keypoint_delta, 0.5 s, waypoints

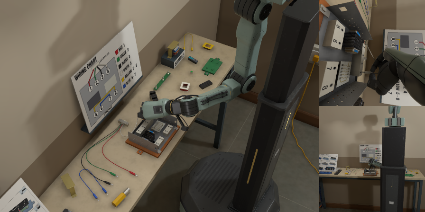R -50 1387 1273, -26 65 72, -96 -7 -28, 0, tips 21 44 129, 26 64 131, 8 54 76, -13 52 68. Base. Camera 1472, 0 73 69, 100 0 0

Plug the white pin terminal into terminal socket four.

R500507500501500501501500501t502510495i501490494m500500501r500500500 B500500500
